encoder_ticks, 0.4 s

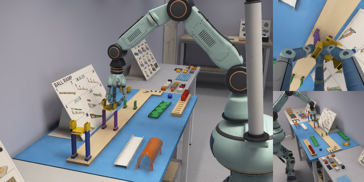R joints 2 31 92 2 46 -2, 533 -14 152, 4 2 -100, 100 -2 4, 9, tips 0 -17 147, 9 7 144, -6 7 146. Torso joints 272. Base. Camera -7 1372 679, 28 -91 -30, -95 -30 2
2072,2401,3100,2073,2572,2022,9,0,-17,147,9,7,144,-6,7,146,272,0,0,2048

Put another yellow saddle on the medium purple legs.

2068,2413,3084,2057,2588,2042,1,0,-9,144,7,4,142,-2,-2,142,272,0,0,2048
